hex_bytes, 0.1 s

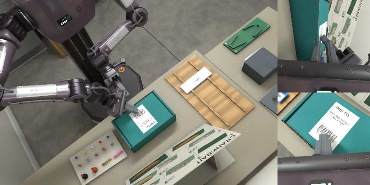R -189 973 400, 64 76 -10, -16 0 -99, 0. L -224 959 473, 58 21 -79, 13 -98 -17, 12. Base. Camera 1067, -16 88 44, 98 17 0

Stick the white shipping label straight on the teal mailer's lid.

8158017E7800800800FF8800800800800800800E40800800800
